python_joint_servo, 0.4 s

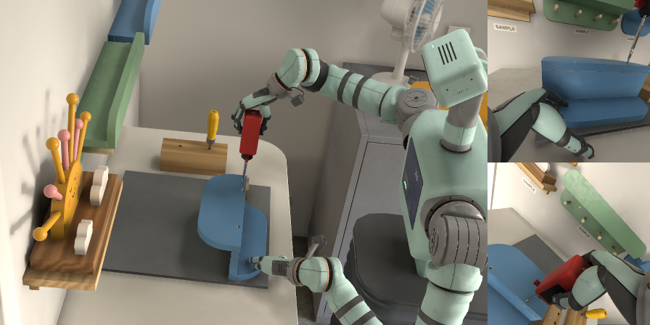R joints 76 51 -35 119 114 -136 120, 465 -131 305, -1 5 -100, 100 1 -1, 36, tips 12 15 104, 17 63 105, 3 63 105. L joints 4 23 -34 126 25 -60 90, 386 28 34, 15 -76 -64, -99 -17 -4, 53, tips 13 5 105, 13 -84 105, 5 -37 63. Torso joints 283. Base. Camera 479 1256 1174, 0 -82 -57, -99 -7 11
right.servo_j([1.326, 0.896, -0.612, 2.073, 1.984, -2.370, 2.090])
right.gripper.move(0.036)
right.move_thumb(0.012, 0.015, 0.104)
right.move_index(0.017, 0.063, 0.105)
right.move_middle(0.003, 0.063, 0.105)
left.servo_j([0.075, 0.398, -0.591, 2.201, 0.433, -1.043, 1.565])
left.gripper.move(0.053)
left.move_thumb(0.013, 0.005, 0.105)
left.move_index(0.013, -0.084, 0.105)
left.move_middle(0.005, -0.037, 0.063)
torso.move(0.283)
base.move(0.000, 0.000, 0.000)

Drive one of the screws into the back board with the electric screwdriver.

right.servo_j([1.303, 0.888, -0.611, 2.075, 1.959, -2.361, 2.077])
right.gripper.move(0.021)
right.move_thumb(0.015, 0.044, 0.095)
right.move_index(0.017, 0.043, 0.100)
right.move_middle(0.004, 0.053, 0.102)
left.servo_j([0.085, 0.395, -0.592, 2.183, 0.462, -1.066, 1.576])
left.gripper.move(0.038)
left.move_thumb(0.013, 0.004, 0.105)
left.move_index(0.006, -0.073, 0.106)
